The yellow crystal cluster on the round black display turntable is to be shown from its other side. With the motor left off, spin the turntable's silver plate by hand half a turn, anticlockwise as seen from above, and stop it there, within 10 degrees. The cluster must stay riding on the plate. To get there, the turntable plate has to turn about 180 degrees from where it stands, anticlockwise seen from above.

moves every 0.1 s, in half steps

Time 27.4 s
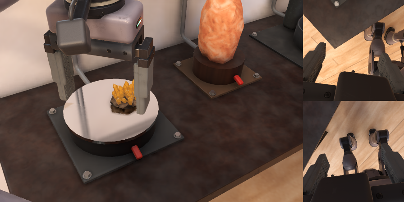C540 R575578345500600501597500475094e634549312 L485572333501600501597500476094e441537279

L500500500500500500460
L495504511502498499460
L486512529504494499460
L475524553507488500500
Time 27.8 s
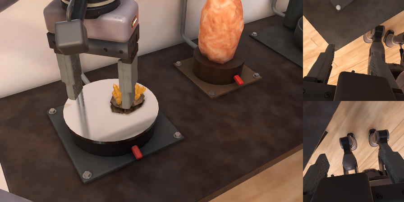C540 R575578345500600501597500475094e634549312 L483574337501600503598500478054e441538280

L464534572510482500460
L459542586513480501460
L455548591514478500460
L454552593517478500460
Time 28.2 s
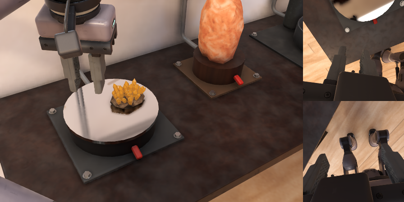C540 R575578345500600501597501475094e634549312 L474583355500599511600501493014e440541286

L455556591516478502473
L457562590516476502500
L458566588516476499500
L459570583516478499500
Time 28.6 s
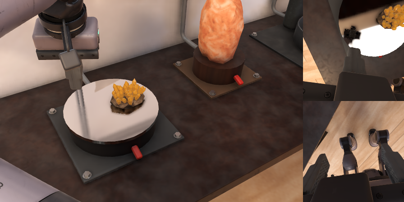C540 R575578345500600501597500475094e634549312 L465596373497598521600501510000e441544293

L463574578517478500500
L469574569513482501500
L476564554510488500500
L482550541507492500500
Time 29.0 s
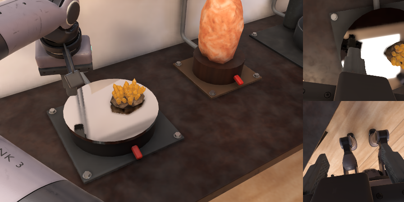C540 R575578346500600501597500475094e634549312 L459611385494596527598500521000e442547301

L487538528
L494524516
L498510508
hold
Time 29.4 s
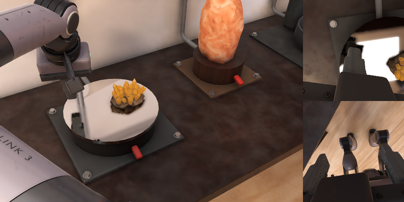C540 R575578345500600501597500475094e634549312 L457615388494596528597500522000e443548304

hold
hold
L499506498
L499516498
L497524499
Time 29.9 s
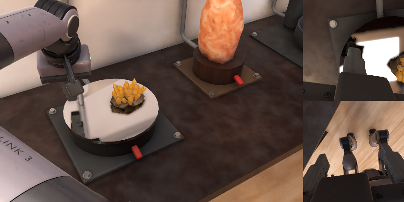C540 R575578345500600501597500475094e634549312 L457617388493596528597500522000e443548304

L498526501
L500522500
L500518500
L500514500
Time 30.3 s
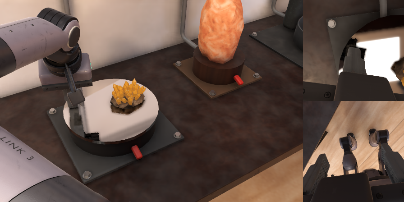C540 R575578345500600501597500475094e634549312 L457621388494596528598500522000e443550305

L500510500
L501508497
L499510496
L501508487
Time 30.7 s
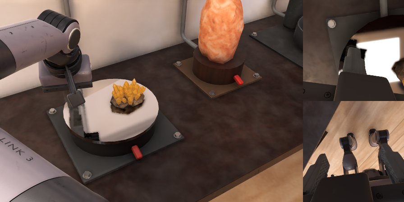C540 R575578345500600501597501475094e634549312 L457621388493595529598500522000e443550305

L503508476
L508508461
L514508449
L529508442
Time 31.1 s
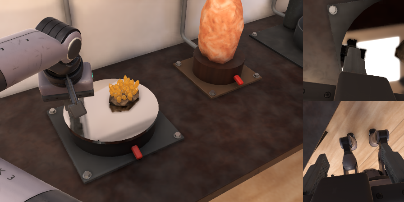C540 R575578345500600501597501475094e634549312 L460621380494595529598500522000e439553299

L545508438
L560508445498500501500
L570508457
L579508473
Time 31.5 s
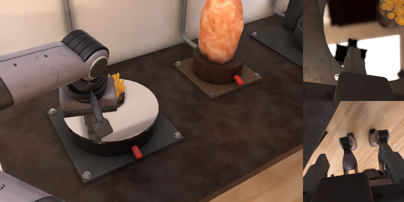C540 R575578345500600501597501475094e634549312 L473621370493595530598500522000e438553295

L583508490
L583508509
L580508526
L573508540
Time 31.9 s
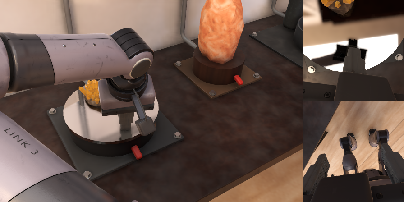C540 R575578345500600501597500475094e634549312 L489621373493595529598500522000e445545306

L563508554
L550508560
L536508560
L521508553
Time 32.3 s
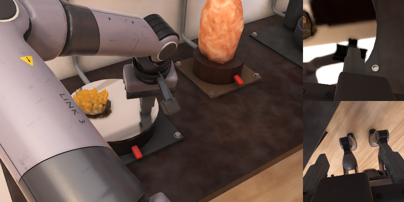C540 R575578345500600501597500475094e634549312 L498621386493595529597500522000e458539319

L512508547
L506508537499502498500
L503508527
L501506516
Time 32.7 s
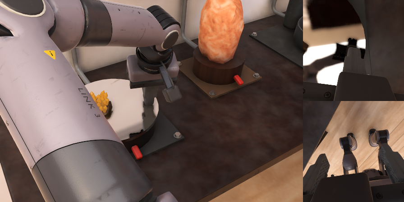C540 R575578345500600501597500475094e634549312 L498621393493596529598500522000e463540324

hold
hold
hold
L502490499
L502472499500500500540
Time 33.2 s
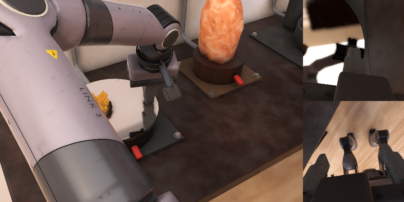C540 R575578345500600501597500475094e634549312 L499621393494596528598500522000e463540324

L503446493500500500540
L503428483500500500540
L506416467500500500540
L510412450500500500540
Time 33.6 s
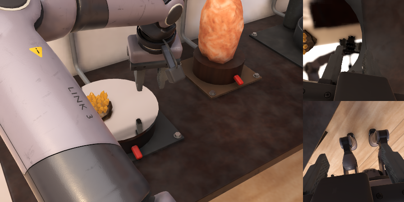C540 R575578346500600501597500475094e634549312 L499607390494596529598500522040e461535318

L513422433500500500540
L515438422498500501532
L514458428
L511476444
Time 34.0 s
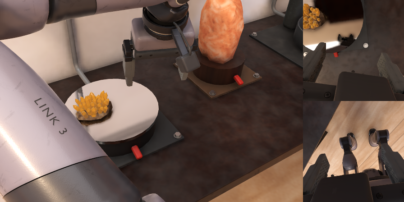C540 R575578345500600501597500475094e634549312 L503593375494596529598500522094e456531309

L505492468
L502500489
hold
hold
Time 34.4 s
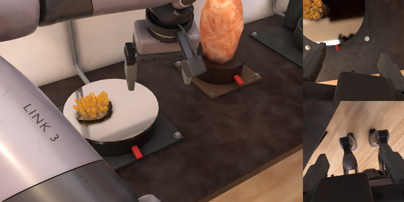C540 R575578345500600501597500475094e634549312 L504592371494596528598500522094e455530307

hold
hold
L500500500
hold
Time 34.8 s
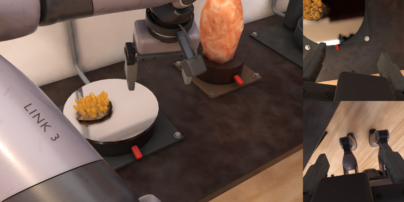C540 R575578345500600501597500475094e634549312 L504592371494596528598500522094e455530307

hold
hold
hold
hold
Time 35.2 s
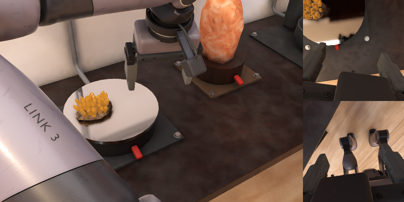C540 R575578345500600501597500475094e634549312 L504592371494596528598500522094e455530307

done
